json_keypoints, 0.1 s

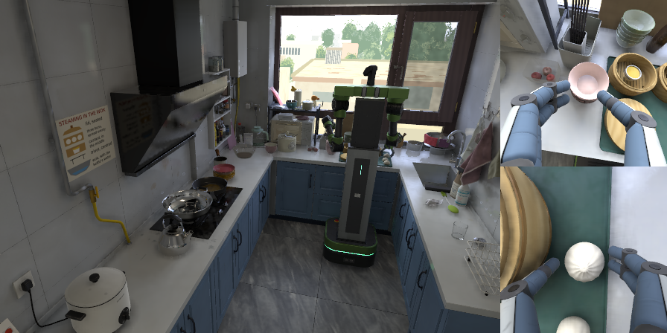R 615 -308 227, 24 1 -97, 3 -100 0, 72, tips 0 -45 145, 12 44 146, -12 44 147. L 497 268 466, 69 5 -72, 7 -100 0, 40, tips 0 29 146, 12 -28 147, -12 -28 147. Base. Camera -2898 259 1437, 90 23 -38, 25 -97 0
{"right": {"points": [586.1, -309.3, 343.9, 613.7, -262.4, 227.5, 616.4, -354.2, 227.4], "thumb": [0.0, -45.0, 145.3], "index": [11.5, 43.8, 146.4], "middle": [-11.5, 44.0, 146.5]}, "left": {"points": [414.0, 262.8, 552.1, 499.0, 238.4, 465.6, 495.1, 298.0, 465.6], "thumb": [0.0, 29.0, 145.5], "index": [11.5, -27.7, 146.6], "middle": [-11.5, -27.9, 146.7]}, "base": [0.0, 0.0, 0.000]}

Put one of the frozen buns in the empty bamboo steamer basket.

{"right": {"points": [585.9, -308.7, 343.0, 613.7, -269.2, 226.6, 616.0, -346.2, 226.5], "thumb": [0.0, -33.0, 145.3], "index": [11.5, 31.8, 146.4], "middle": [-11.5, 44.1, 146.6]}, "left": {"points": [414.1, 262.7, 551.9, 499.2, 238.2, 465.5, 495.2, 298.1, 465.5], "thumb": [0.0, 28.7, 145.3], "index": [11.5, -27.4, 146.3], "middle": [-11.5, -27.6, 146.4]}, "base": [-0.1, 0.0, 0.000]}
